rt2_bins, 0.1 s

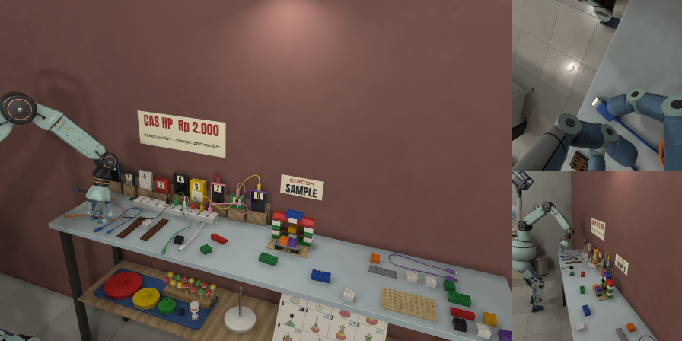R 285 -351 40, -39 12 -91, 87 -29 -41, 31, tips 0 28 101, 18 10 132, -19 11 133. Base. Camera -866 -1158 829, 91 13 -39, 15 -99 4

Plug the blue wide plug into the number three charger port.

0 128 128 128 128 128 128 200 128 127 126 128 128 128 128 128 128 128 128 128
